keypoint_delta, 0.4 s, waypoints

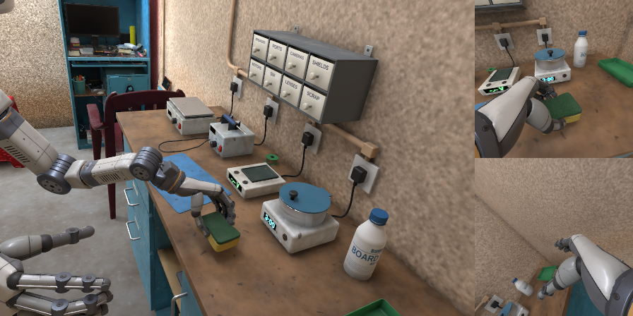R -146 324 296, 87 11 48, 49 -12 -87, 96, tips 15 -12 123, 21 106 124, 4 106 125, -13 107 122, -28 104 102. L 15 513 600, 43 82 -38, -82 17 -55, 50, tips 16 -11 124, 21 -77 125, 4 -76 126, -13 -72 122, -27 -73 110. Camera 583, 5 48 88, 99 -11 0

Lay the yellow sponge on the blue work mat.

R500500500500500500500500500 L481494535519497510491502498t499495500i500502500m500502500r500502500l500500500
